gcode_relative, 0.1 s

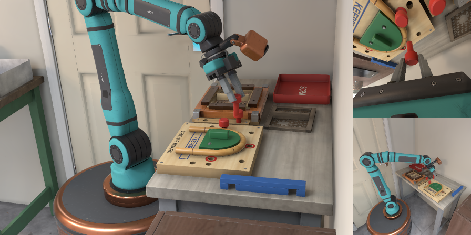R 584 -162 125, 48 -14 -87, 28 96 1, 30. Camera 1065 -1376 608, -46 80 -38, 88 47 -7

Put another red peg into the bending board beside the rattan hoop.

G91 G1 X14.5 Y-15.8 Z-9.2 A0.0 B0.0 C0.0 S0.3
